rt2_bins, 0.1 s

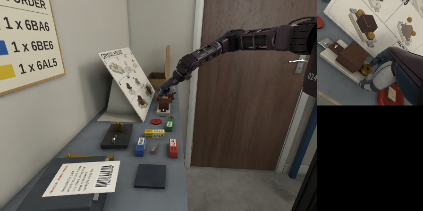R 531 -307 32, 0 0 -100, 100 0 0, 21, tips 14 18 105, 13 67 106, 5 36 62, -8 34 56, -18 32 50. Base. Camera 511 456 310, 7 -93 -37, -100 -8 0

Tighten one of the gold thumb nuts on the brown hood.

0 134 125 128 128 128 128 197 128 128 128 128 127 128 128 128 128 128 128 128 128 128 128 128 128 128
